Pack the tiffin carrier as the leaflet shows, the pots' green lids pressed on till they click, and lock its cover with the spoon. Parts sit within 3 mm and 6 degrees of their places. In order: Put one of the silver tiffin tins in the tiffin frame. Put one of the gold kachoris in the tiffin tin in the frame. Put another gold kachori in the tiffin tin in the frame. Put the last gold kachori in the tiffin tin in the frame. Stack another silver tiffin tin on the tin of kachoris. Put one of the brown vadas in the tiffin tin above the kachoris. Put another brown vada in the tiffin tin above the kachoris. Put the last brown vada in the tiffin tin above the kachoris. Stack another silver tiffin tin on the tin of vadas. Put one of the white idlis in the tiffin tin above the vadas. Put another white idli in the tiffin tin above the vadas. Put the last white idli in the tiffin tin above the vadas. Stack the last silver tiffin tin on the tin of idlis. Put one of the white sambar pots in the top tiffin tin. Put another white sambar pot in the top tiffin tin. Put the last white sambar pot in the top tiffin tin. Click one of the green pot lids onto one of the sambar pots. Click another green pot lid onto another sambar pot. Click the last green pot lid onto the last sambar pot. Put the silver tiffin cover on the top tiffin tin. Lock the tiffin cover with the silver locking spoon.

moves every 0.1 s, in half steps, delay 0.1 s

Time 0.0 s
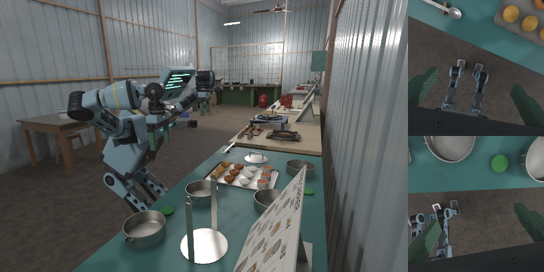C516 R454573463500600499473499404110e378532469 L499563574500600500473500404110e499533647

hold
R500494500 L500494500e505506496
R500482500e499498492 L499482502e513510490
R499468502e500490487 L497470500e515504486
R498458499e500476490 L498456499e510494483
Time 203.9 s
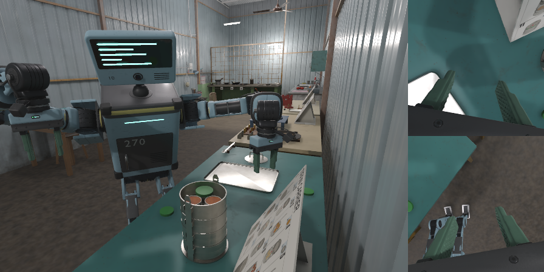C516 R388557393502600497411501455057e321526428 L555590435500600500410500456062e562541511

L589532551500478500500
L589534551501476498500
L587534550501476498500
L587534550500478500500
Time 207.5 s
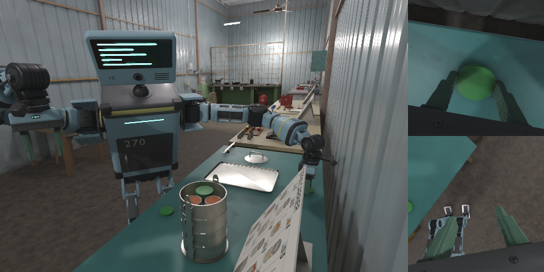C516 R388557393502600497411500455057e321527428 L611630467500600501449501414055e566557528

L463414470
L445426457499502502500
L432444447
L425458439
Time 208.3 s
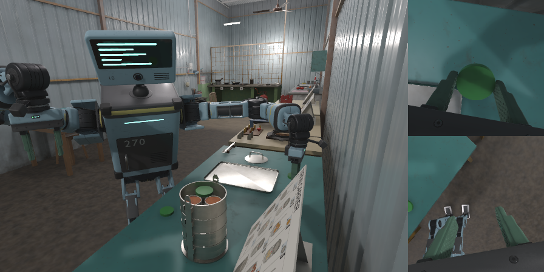C516 R388557393502600497411500455057e321526428 L586604448501600500448500415055e565548523

L418472436500502500500e485482449
L419474435e481482441
L421472436
L421474436
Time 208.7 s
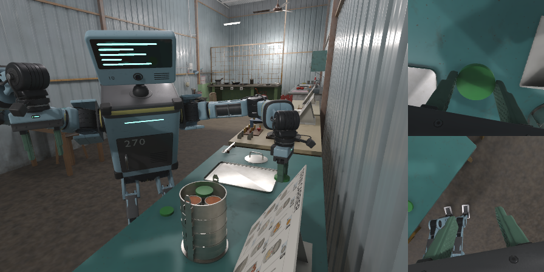C516 R388557393502600497411500455057e321526428 L568598434501600500447500415055e562543511

L421472436
L418474436500502500500
L418474436
L419474437500502500500
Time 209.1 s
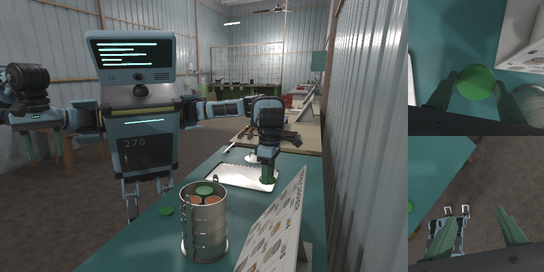C516 R388557393502600497411500455057e321526428 L550592420501600500447501415055e555541497

L421474436e449480437
L421474436499502502500
L421472436
L418472436
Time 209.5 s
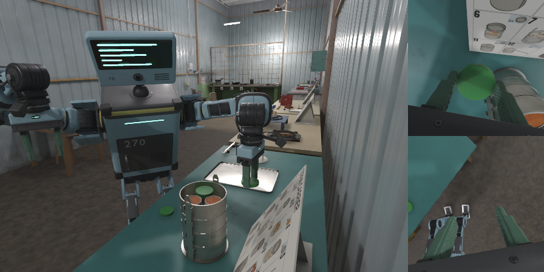C516 R388557393502600497411500455057e321527428 L532587406500600501446501416055e544537482

L419474437
L422474437498502499500
L432478447
L452484461
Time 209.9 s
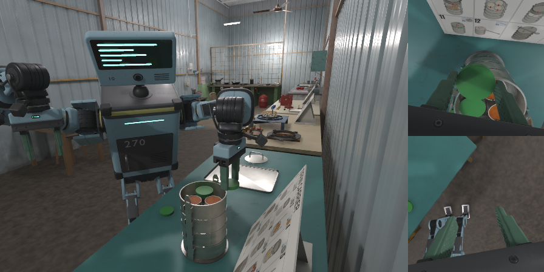C516 R388557393502600497411500455057e321527428 L514580392500600500445500417055e527535468

L472490477
L489496492500500500500
hold
hold
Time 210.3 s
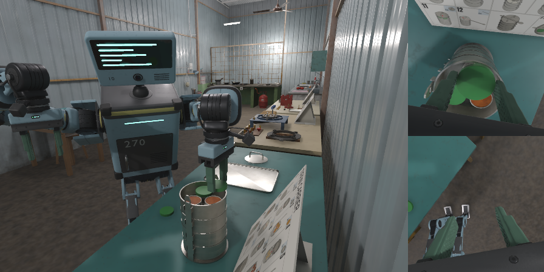C516 R388557393502600497411500455057e321527428 L507578387500600500445500417055e517534463

hold
L491520506
L483538512
L486546512
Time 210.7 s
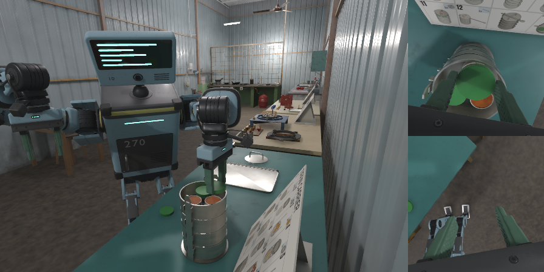C516 R388557393502600497411500455057e321527428 L505581388501600500444500417055e518535463

L491544508
L496540505
L499530502
L500524500
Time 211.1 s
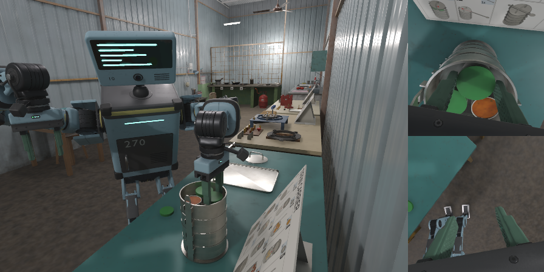C516 R388557393502600497411500455057e321527428 L504590389500600500445500417055e522539464

L500520500
L500520500
L500528500
L500528500
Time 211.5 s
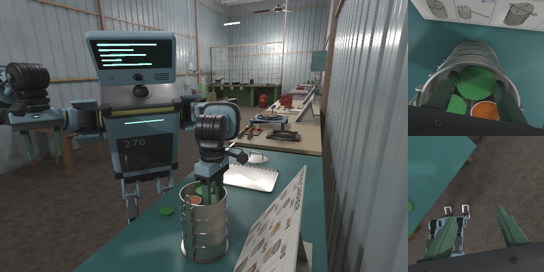C516 R388557394502600497411500455057e321527428 L504592389500600499445500417055e522541464

L500524500
L500516500
L500508500
L500506500
hold
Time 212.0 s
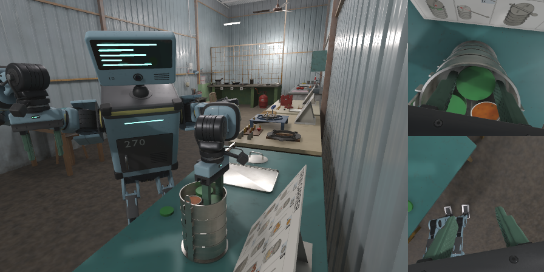C516 R388557393502600497411500455057e321527428 L504592389500600500445500417055e523541464

hold
hold
L500500500500500500500
hold
hold
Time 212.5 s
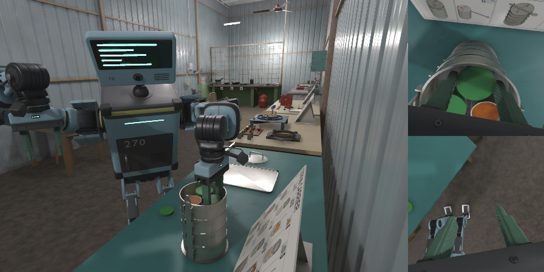C516 R388557393502600497411500455057e321527428 L504592389500600499445500417055e523541464

hold
L501500498500500500510
L501500498500500500507
hold
hold
